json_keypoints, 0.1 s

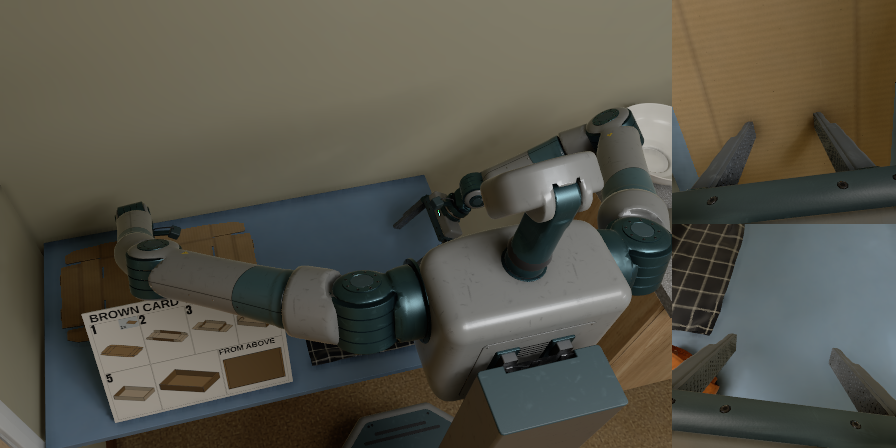R 503 -36 57, 2 58 -82, 100 0 3, 128. L 585 631 15, 0 0 -100, -100 -1 0, 80. Base. Camera -386 438 1550, 55 -17 -82, -24 -97 4
{"right": {"points": [500.2, -104.7, 155.0, 429.1, -35.9, 54.5, 577.0, -35.5, 59.1]}, "left": {"points": [585.2, 630.5, 135.0, 534.9, 630.2, 15.1, 635.3, 630.9, 15.0]}, "base": [0.0, 0.0, 0.000]}

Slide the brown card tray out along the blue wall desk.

{"right": {"points": [500.8, -104.7, 155.0, 429.6, -35.8, 54.6, 577.6, -35.5, 59.1]}, "left": {"points": [584.9, 599.7, 131.4, 534.5, 599.1, 11.5, 634.9, 599.6, 11.3]}, "base": [-0.1, -0.1, 0.000]}
